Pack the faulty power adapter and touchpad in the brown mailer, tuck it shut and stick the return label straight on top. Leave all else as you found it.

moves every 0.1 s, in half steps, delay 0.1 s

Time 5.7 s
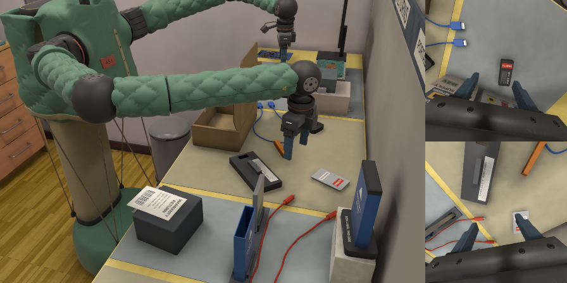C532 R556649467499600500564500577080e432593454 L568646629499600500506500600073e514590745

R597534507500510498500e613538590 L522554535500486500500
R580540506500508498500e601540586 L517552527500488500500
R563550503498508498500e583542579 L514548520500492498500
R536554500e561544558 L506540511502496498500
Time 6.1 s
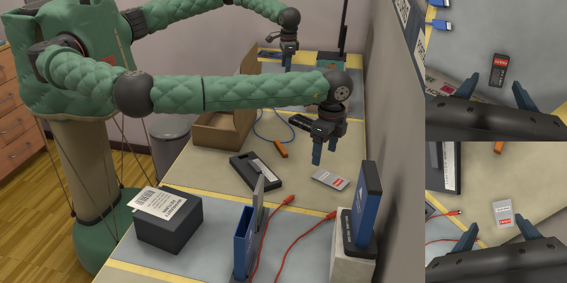C532 R575658469499600500569500572080e448599468 L573658636500600500497500600073e512594748

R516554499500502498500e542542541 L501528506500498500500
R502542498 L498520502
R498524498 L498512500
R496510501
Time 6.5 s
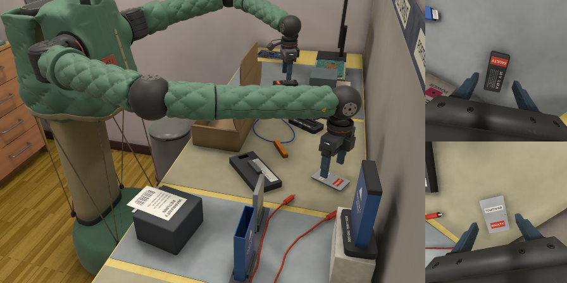C532 R579668469500600500571500571080e451603470 L574664637500600500496500600073e512596748

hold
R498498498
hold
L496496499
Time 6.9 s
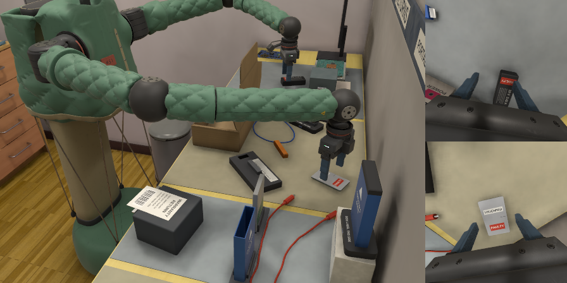C532 R579669469500600500571500571080e451604470 L574665637500600500496500600073e512596748

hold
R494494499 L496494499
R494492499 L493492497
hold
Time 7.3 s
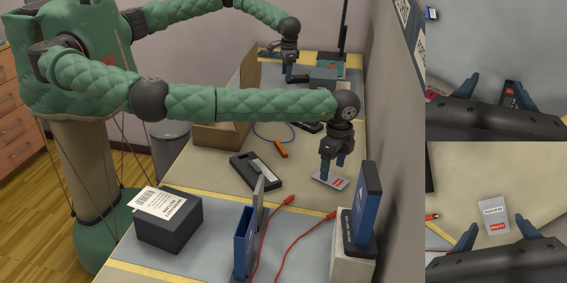C532 R579669469500600500571500571080e451603470 L574665637500600500496500600073e512596748

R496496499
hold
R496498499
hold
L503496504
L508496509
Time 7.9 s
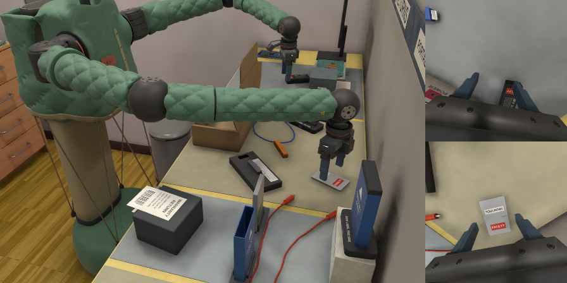C532 R579669469500600500571500571080e450603470 L574664637500600500496500600073e512596748

L518496521502498500500
L528496530
L539496538
L544498541500498498500
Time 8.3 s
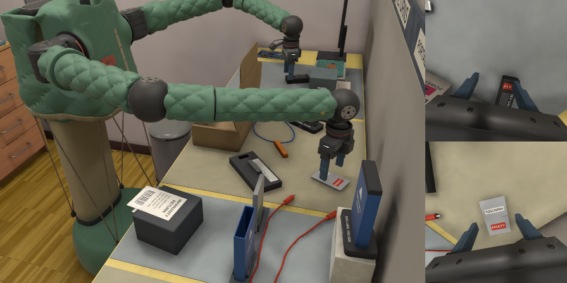C532 R579669469500600500571500571080e450603470 L578664642500600500495500600073e511597750

L542498541
L535496534e506500491
L525494526
L515494518
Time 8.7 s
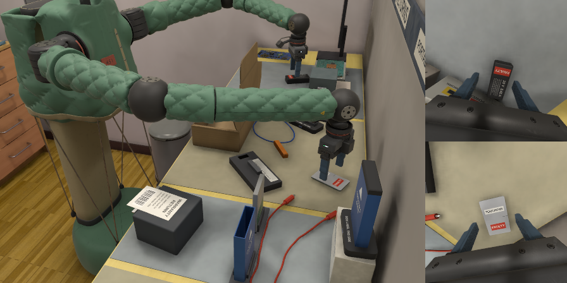C532 R579669469500600500571500571080e450603470 L587664650500600500494500600073e510597752

L508496509
hold
hold
L496496499
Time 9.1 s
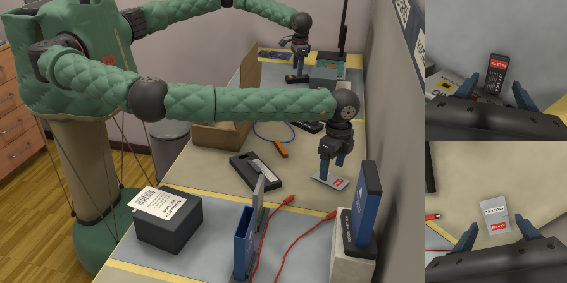C532 R579669469500600500571500571080e450603470 L589664652500600500494500600073e510597752

hold
R496498499 L496500499
R496502499 L496504499500498500500
R496508499 L496512499
R496514499 L496518499
